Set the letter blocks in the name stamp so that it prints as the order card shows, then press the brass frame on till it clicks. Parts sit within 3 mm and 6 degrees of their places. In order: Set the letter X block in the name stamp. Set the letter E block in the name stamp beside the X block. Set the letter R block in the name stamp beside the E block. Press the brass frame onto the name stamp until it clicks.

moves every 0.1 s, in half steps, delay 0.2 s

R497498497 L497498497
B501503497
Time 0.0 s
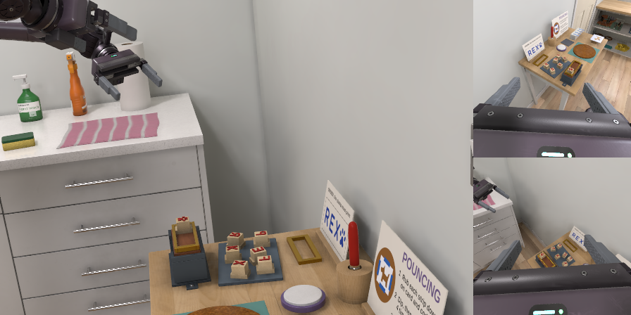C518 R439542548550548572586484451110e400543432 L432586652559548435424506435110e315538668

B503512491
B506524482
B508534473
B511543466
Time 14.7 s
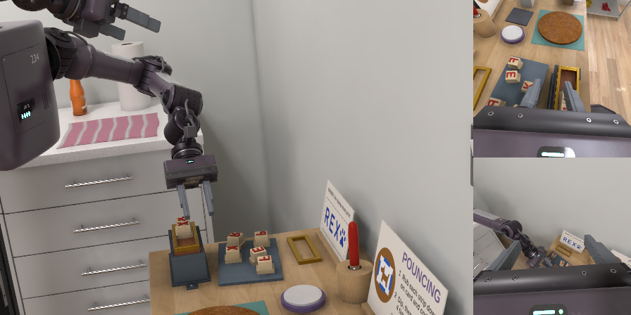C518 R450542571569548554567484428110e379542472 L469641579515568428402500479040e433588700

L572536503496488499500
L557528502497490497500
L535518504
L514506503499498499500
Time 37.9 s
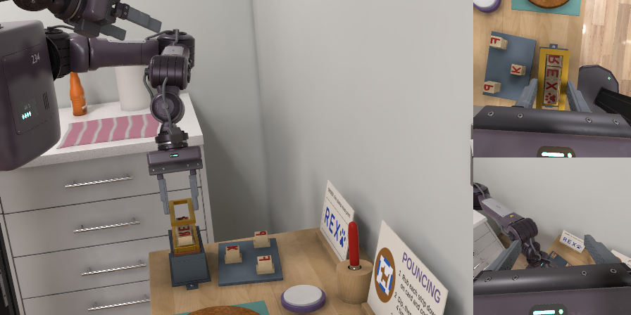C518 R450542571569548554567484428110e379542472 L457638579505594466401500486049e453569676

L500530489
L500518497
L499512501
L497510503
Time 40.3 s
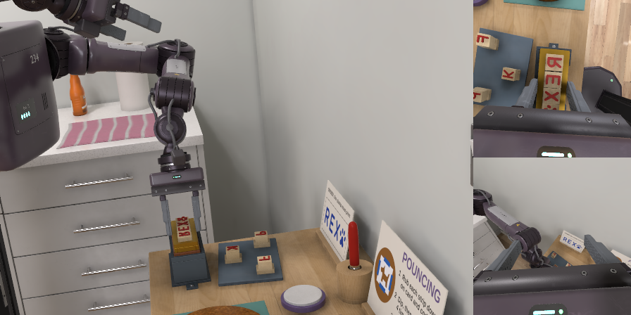C518 R450542571569548554567484428110e379543472 L457649577505594466401500486049e453575674

L497498503
L499494501
L499490501
hold
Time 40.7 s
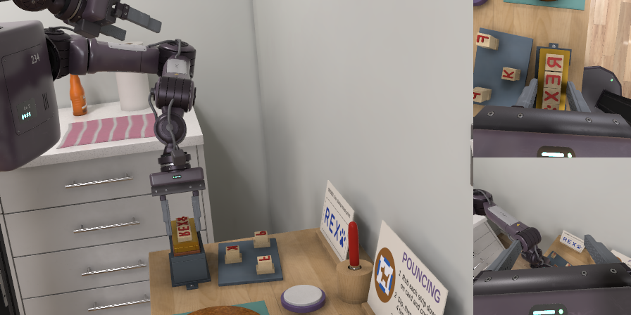C518 R451542570569548554567484428110e379543472 L458649577505594466401500486049e453575674

hold
hold
hold
L497504503
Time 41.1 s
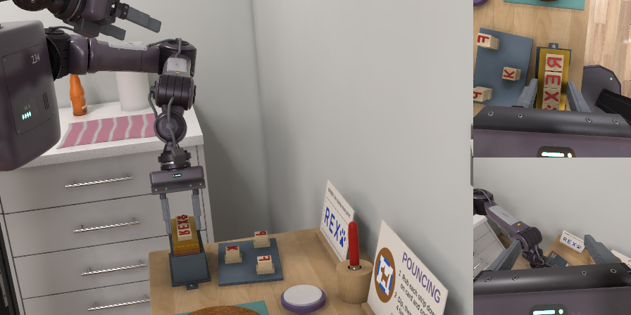C518 R450542570569548554567484428110e379542472 L457648577504594467401500486049e453574673

L497510503
hold
hold
hold
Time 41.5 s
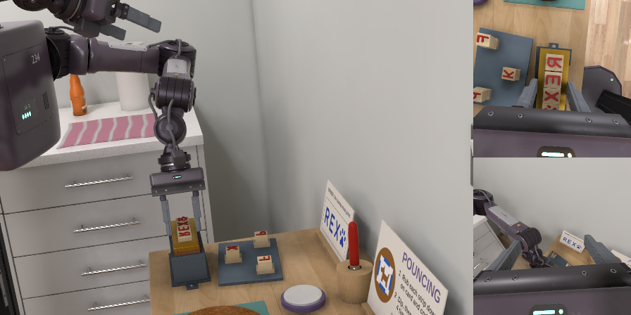C518 R450542570569548554567484428110e379542472 L457649577505594466401500486049e453574673

L499504501501500501517
hold
hold
hold
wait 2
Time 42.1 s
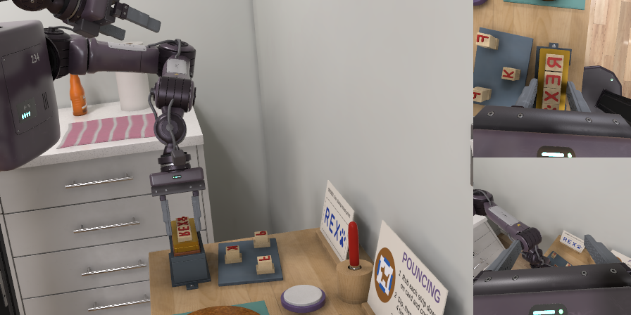C518 R450542571569548554567484428110e379542472 L457649577505594467401500486056e453575673

L496492502499500499500
L496468502494500497500
L499440504489500497500
L497422514477500498500
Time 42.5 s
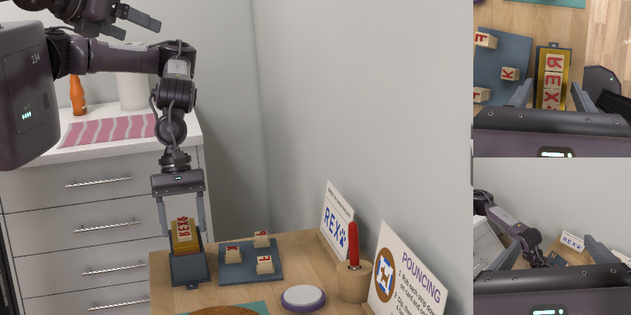C518 R450542570569548554567484428110e379542472 L457649577504594467401500486066e453575673

L495414528467500496500
L491418547463500495500
L490428560466502495500
L490442554470502496500
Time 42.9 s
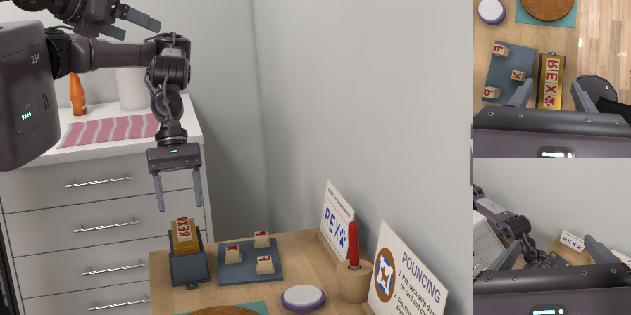C518 R450542570569548554567484428110e379542472 L457633579507587452401500486066e448571687

L492454540476500496500
L496474521486500497500
L497492506
hold
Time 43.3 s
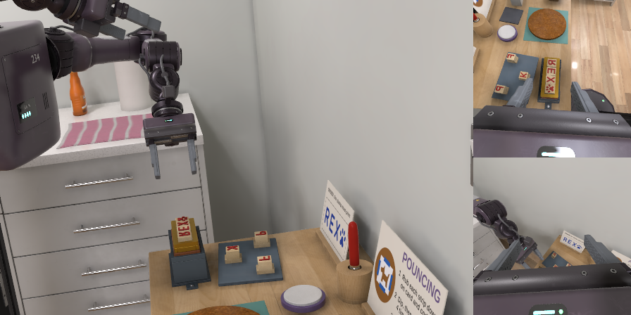C518 R450542571569548554567484428110e379543472 L455620591510574433401501486066e431568709

hold
hold
hold
hold
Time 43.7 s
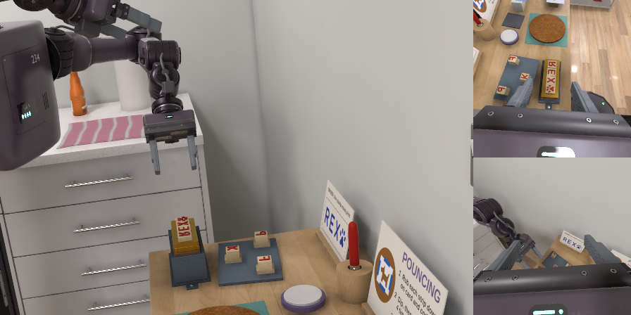C518 R451542570569548554567484428110e379543472 L456619592510573432401500487066e429568711

hold
hold
hold
hold
